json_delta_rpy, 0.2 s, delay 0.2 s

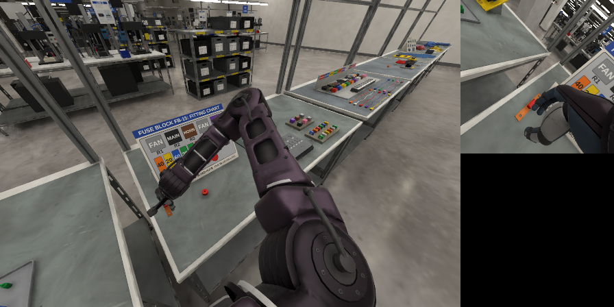R 464 -139 88, -6 3 -100, 100 3 -6, 29, tips 12 18 104, 20 60 105, 5 60 105, -8 34 56, -18 33 50. Base. Head -49 41. Camera 107 -66 588, 50 -56 -66, -75 -66 0

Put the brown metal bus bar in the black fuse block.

{"arm": {"position": {"x": 7.9, "y": -0.4, "z": -0.2}, "rotation": {"roll": -0.2, "pitch": -0.5, "yaw": 7.8}, "grip": 0.38}}
